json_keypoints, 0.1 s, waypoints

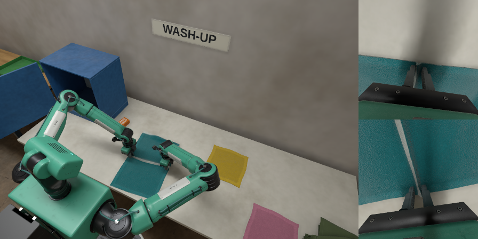R 566 -176 16, 0 1 -100, 100 9 0, 18. L 535 84 16, 0 0 -100, 100 7 0, 18. Base. Camera -98 -561 1236, 64 30 -71, 44 -90 2
{"right": {"points": [566.5, -177.3, 135.9, 547.3, -178.2, 15.9, 585.5, -174.7, 15.9]}, "left": {"points": [534.4, 84.3, 136.0, 553.7, 85.5, 16.0, 516.2, 82.7, 15.9]}, "base": [0.0, 0.0, 0.000]}

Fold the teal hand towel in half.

{"right": {"points": [565.7, -178.4, 133.7, 550.0, -179.1, 13.7, 581.3, -176.2, 13.7]}, "left": {"points": [534.2, 83.8, 134.5, 550.4, 85.1, 14.6, 518.9, 83.1, 14.4]}, "base": [0.2, 0.0, 0.000]}
